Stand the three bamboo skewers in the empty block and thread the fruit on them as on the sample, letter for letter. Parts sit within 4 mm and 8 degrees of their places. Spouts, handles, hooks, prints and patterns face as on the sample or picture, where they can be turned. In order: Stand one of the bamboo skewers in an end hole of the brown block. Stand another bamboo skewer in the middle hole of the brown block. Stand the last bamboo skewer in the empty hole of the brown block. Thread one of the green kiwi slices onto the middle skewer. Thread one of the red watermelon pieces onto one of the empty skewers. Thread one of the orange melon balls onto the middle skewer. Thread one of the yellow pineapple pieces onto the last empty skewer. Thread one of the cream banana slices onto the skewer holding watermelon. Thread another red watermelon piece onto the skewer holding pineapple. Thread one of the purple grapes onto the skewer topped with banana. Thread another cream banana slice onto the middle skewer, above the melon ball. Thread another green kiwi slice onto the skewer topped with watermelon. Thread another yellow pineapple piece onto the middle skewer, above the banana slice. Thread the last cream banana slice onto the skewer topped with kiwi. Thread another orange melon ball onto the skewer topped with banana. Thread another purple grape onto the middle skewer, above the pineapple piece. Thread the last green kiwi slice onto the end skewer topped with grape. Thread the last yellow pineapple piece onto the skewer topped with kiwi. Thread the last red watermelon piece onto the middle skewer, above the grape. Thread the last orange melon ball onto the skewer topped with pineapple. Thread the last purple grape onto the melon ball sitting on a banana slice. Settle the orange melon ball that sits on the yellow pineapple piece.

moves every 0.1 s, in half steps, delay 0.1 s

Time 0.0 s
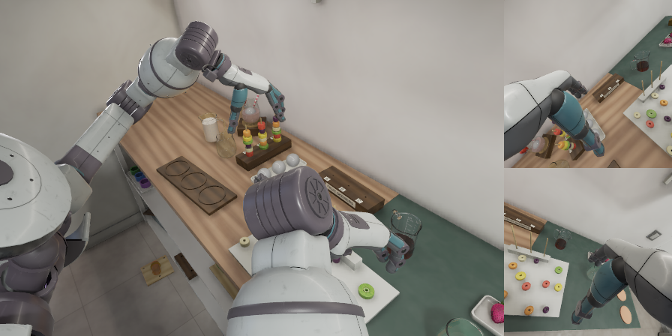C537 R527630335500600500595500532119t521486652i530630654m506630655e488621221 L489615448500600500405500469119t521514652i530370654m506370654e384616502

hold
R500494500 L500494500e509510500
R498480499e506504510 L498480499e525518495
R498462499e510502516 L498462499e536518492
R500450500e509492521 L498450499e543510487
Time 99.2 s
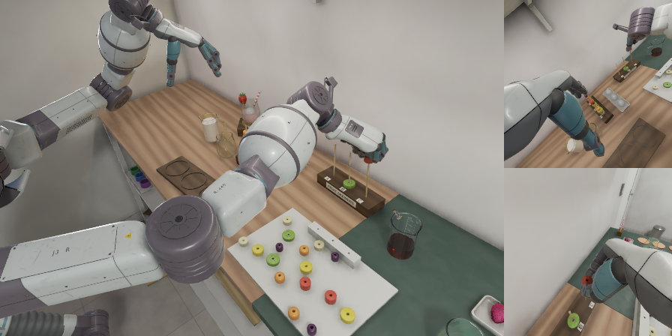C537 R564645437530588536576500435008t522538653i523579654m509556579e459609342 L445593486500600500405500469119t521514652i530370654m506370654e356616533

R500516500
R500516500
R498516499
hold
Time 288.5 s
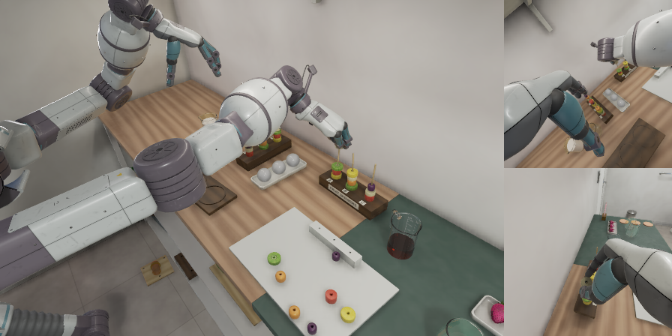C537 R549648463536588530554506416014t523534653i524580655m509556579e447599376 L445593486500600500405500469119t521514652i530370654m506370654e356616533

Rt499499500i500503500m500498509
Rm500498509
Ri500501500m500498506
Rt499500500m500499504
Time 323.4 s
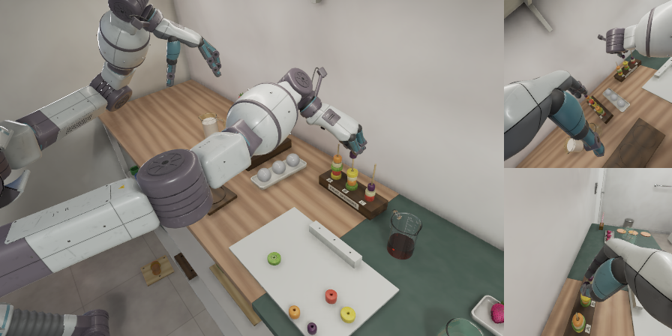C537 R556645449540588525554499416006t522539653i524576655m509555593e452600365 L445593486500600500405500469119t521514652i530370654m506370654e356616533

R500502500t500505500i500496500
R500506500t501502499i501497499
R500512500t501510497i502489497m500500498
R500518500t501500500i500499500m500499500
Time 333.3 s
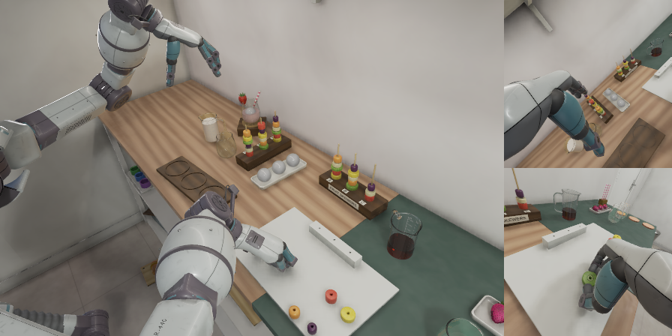C537 R492691390515596524585500448015t525532632i526582634m508554589e452613279 L444593486500600500405500469119t521514652i530370654m506370654e356616533

R501504498m500500496
Rm500500496
hold
Ri502488495m501500496
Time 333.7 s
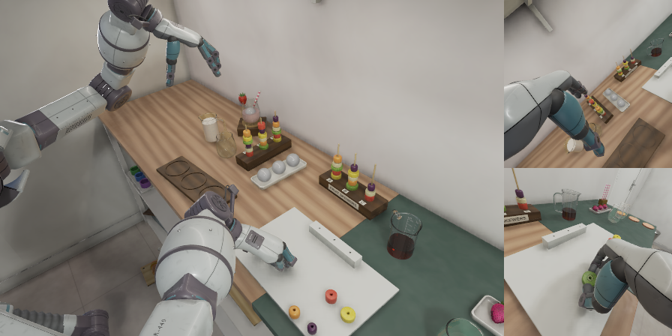C537 R492691390515596525585500448015t525533633i526582635m508554585e452613279 L444592486500600500405500469119t521514652i530370654m506370654e356616533

R501502498
R501496498m500501497
R503486499
R502476501500500500500t500510496i502489496m500501498
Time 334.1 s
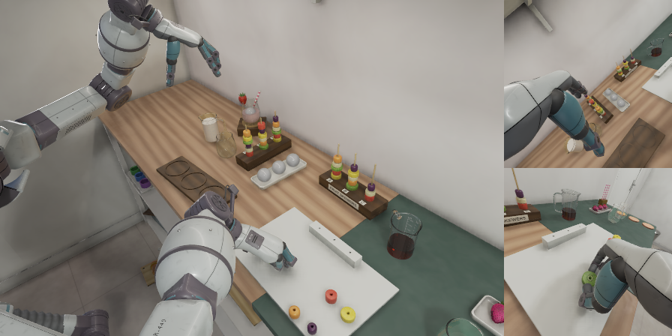C537 R492691390515596524585500448015t525533633i526582635m509554581e452613279 L445593486500600500405500469119t522514652i530370654m506370654e356616533

R500470500t500506498i501493498m500501498
R498480499t499505498i500497500
Ri500497499
hold
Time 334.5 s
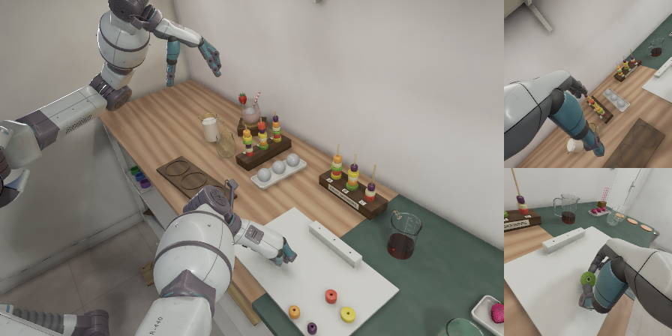C537 R493686390515596524585500448015t525533634i526580635m509556578e452611278 L445593486500600500405500469119t522514652i530370654m506370654e356616533

Rt500504497
hold
R500510500
R500520500
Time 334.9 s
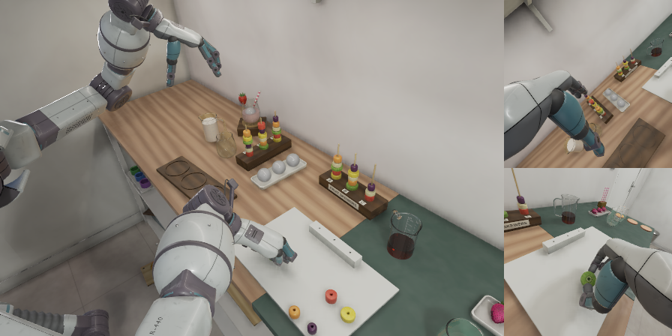C537 R493686390515596524585500448014t524534634i526581635m509556578e452611278 L445593486500600500405500469119t522514652i530370654m506370654e356616533

R500526500
R500524500
R500516500
Rt500504499i501493498
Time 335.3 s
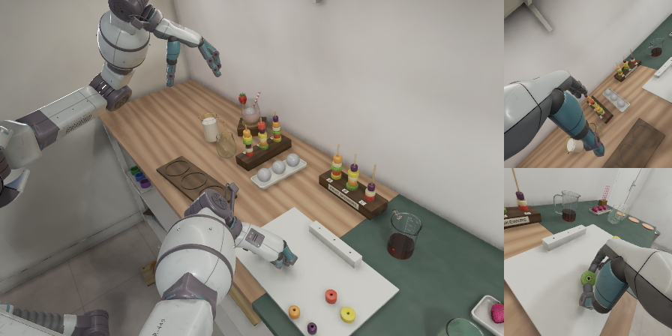C537 R493690390515596525585500448014t525534632i526582635m509556578e452613279 L445593486500600500405500469119t522514652i530370654m506370654e356616533

Rt500505499i502491497
Rt500506498i502489496
Rt500505498i501492497
R500504500t500502499i500497499
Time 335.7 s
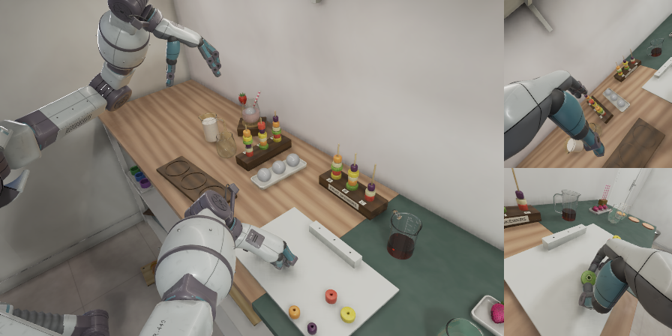C537 R493690390515596525585500448014t525534632i526582635m509556578e452613279 L444593486500600500405500469119t521514652i530370654m506370654e356616533

R500500500t500499500i500501500
Ri500501500
Rt500498500i500501500
Ri500501500
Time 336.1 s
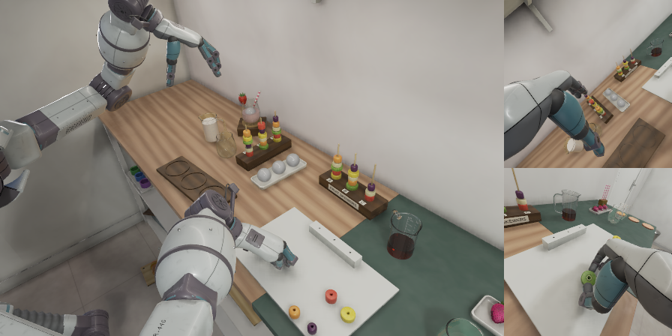C537 R493690390515596524585500448016t525534632i526584635m509556578e452613279 L445593486500600500405500469119t521514652i530370654m506370654e356616533

Rt500496501i499503500
Rt500493501i499506500m500499504
Rt499495501i499505500m500498508
Rm500499510
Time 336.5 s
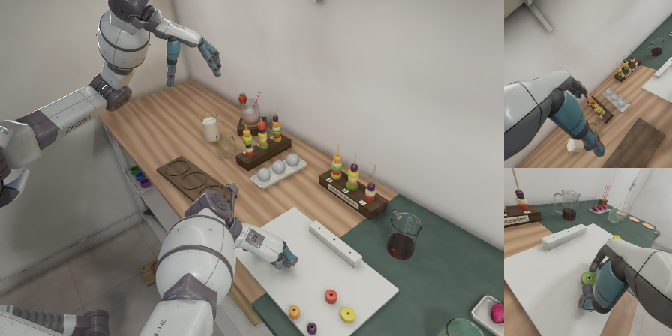C537 R493690390515596524585500448021t525529633i525587635m509556579e452613279 L445593486500600500405500469119t522514652i530370654m506370654e356616533

R500490500m500499509
R499474497m500500507
R492458494i500499500
R481448485e491470477
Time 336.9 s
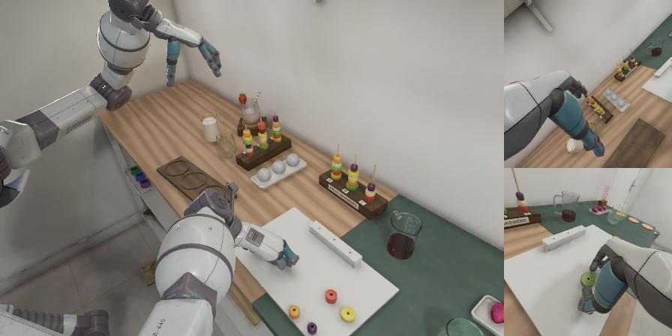C537 R493688390515596524585500448025t524527633i525590635m509554590e452612279 L445593486500600500405500469119t521514652i530370654m506370654e356616533

R475454483e491472482
R478468482
R486488488m500500501
hold
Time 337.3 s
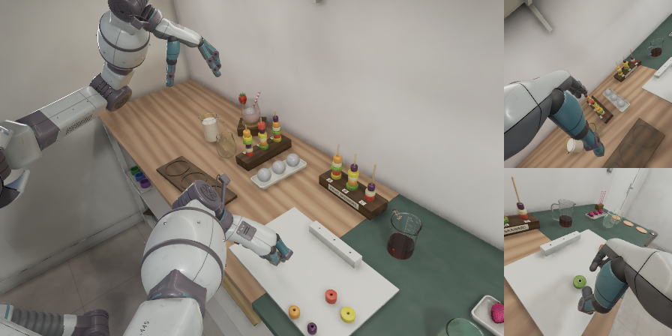C537 R488679386515596524585500448024t524527633i525589635m509554592e450607275 L444593486500600500405500469119t521514652i530370654m506370654e356616533

hold
hold
R509510509
R517520516
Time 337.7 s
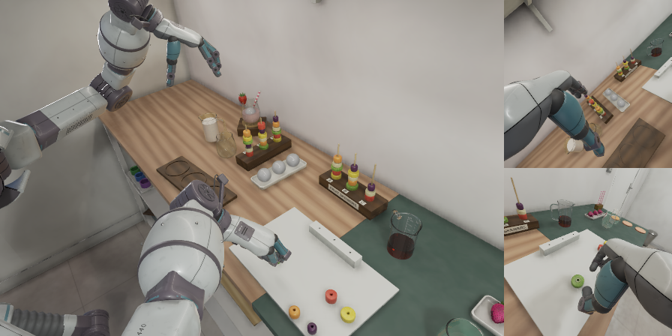C537 R488679386515596524585500448024t524527633i525589635m509554593e450607274 L445593486500600500405500469119t521514652i530370654m506370654e356616533

R524532519
R526538520
R518538514
R508536506
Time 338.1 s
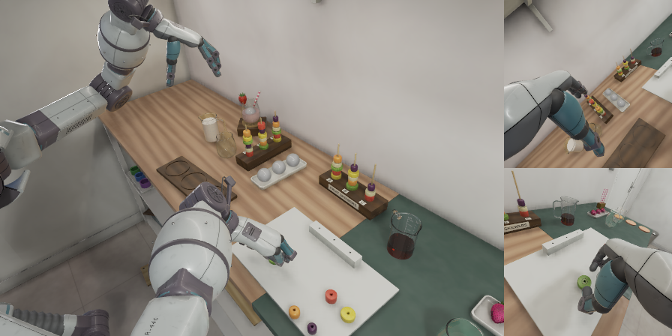C537 R492685389515596524585500448024t524527633i525589635m509554593e451610278 L445593486500600500405500469119t522514652i530370654m506370654e356616533

R504528502
R500524500
R500516500
hold
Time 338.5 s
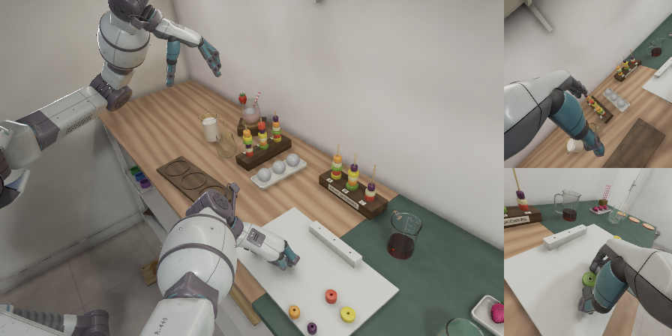C537 R493691390515596524585500448024t524527633i525589635m509554593e452613280 L445593486500600500405500469119t521514652i530370654m506370654e356616533

hold
Rt500503500i500497500
R500504500t500505500i501496500
Ri501496500
Ri501496501
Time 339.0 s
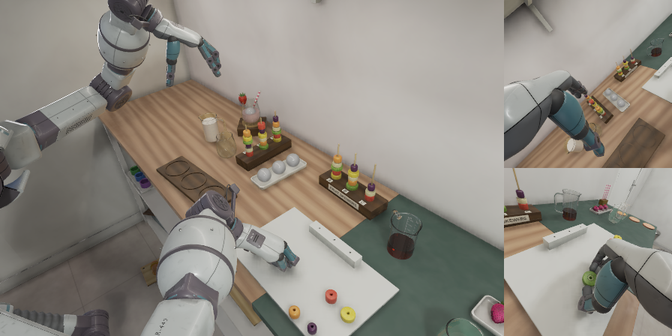C537 R493691390515596524585500448021t524529633i525587635m509554593e452614280 L444593486500600500405500469119t522514652i530370654m506370654e356616533

Ri500496501
Rt500502501i500496501
Rt500499500i500499500
Rt500505498i500495497m500500497
Rt501509497i502491496m500499496
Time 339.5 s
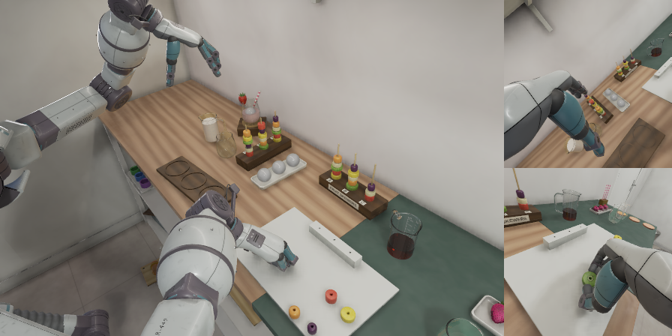C537 R493691390515596524585500448017t525531633i526583635m509554593e452614280 L444593486500600500405500469119t521514652i530370654m506370654e356616533

Rt501511497i502490496
Rt501512497i502488496m500500496
Rm500500496
Rm500500496
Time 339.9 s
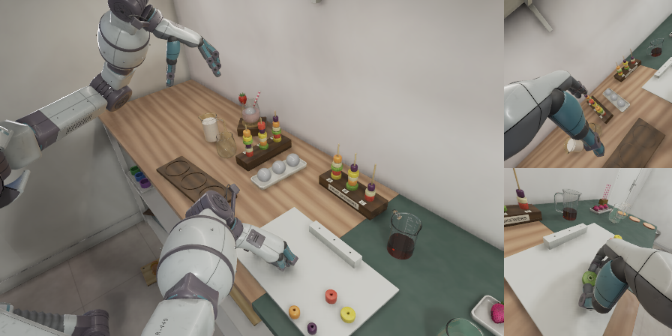C537 R493691391515596525585500448014t525533632i526582634m509553589e452614280 L444593486500600500405500469119t521514652i530370654m506370654e356616533

Rm500500496
hold
Rm500500496
R503498499
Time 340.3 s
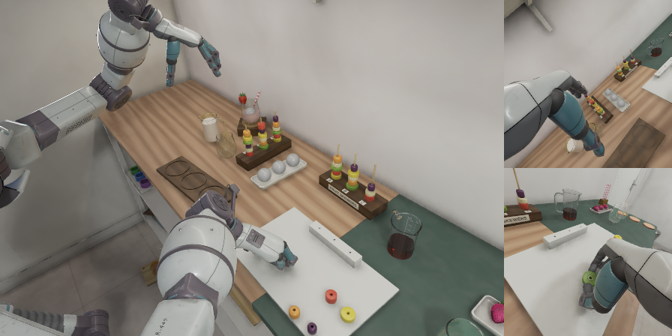C537 R493691391515596525585500448014t525533633i526582635m509554584e452614280 L444593486500600500405500469119t522514652i530370654m506370654e356616533

R503490499m500501497
R501480498t500509497i501490496m500501498
R500470500t500506498i501493498m500501498
R500474500t500504498i501495498m500501498e499480497
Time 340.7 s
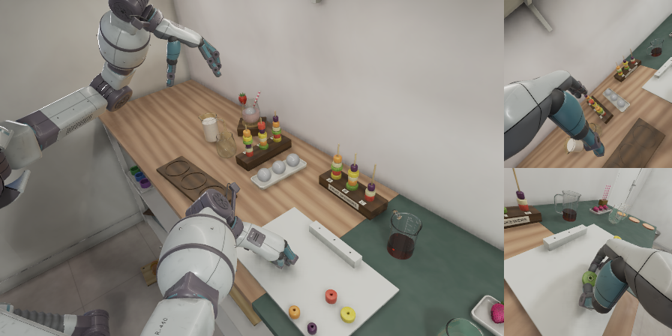C537 R493689390515596524585500448014t525533633i526582635m509554580e452613279 L445593486500600500405500469119t522514652i530370654m506370654e356616533

hold
Ri501494498m500501499
Rm500501500
R500500500
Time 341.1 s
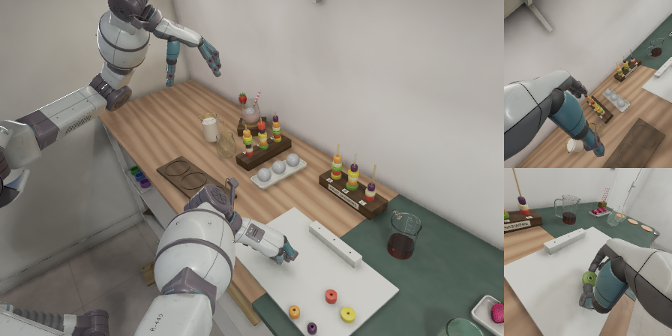C537 R493686390515596524585500448015t524533633i526583635m509555578e452610279 L444593486500600500405500469119t521514652i530370654m506370654e356616533

R509494505
R525484513
R549474528500498500500
R570464539
